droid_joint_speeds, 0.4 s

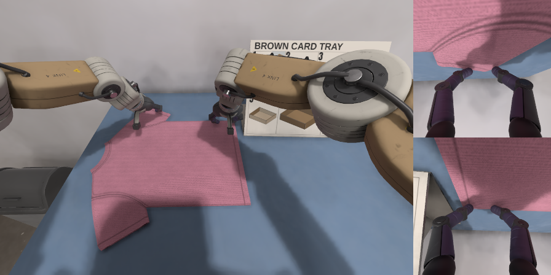R joints 104 -15 -126 40 -55 9 63, 627 -63 816, 50 0 -86, -1 100 -1, 32, tips 0 -25 146, 0 24 146. L joints 103 15 -122 61 -39 -12 51, 688 225 821, 68 1 -73, -1 100 0, 36, tips 0 27 146, 0 -26 146. Torso joints 373. Base. Head 0 45. Camera 118 1 1243, 70 0 -71, 0 -100 0

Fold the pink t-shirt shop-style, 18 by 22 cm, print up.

[-0.01, -0.01, -0.01, -0.02, 0.01, 0.01, -0.01, 1.00, 0.000, 0.036, -0.011, 0.000, -0.048, -0.017, -0.01, -0.02, 0.00, -0.04, 0.01, 0.01, -0.01, 0.76, 0.000, -0.007, 0.000, 0.000, 0.008, 0.000, 0.000, 0.000, 0.000, 0.000, 0.00, 0.00]
